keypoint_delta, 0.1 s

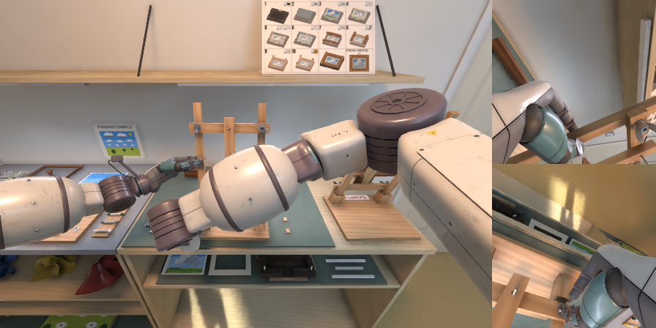R -150 467 464, 0 25 97, -24 94 -24, 5, tips 21 40 153, 24 76 155, 8 54 93. L -158 324 576, 98 -20 6, 0 -27 -96, 1, tips 23 -44 153, 25 -74 155, 9 -56 78. Base. Head 0 30. Camera 1444, 0 50 87, 100 0 0

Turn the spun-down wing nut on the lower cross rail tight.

R501499500500496502498504499t500500500m500500500 L500499500501501504501499495t500478492i503524491m500500500 B500500500
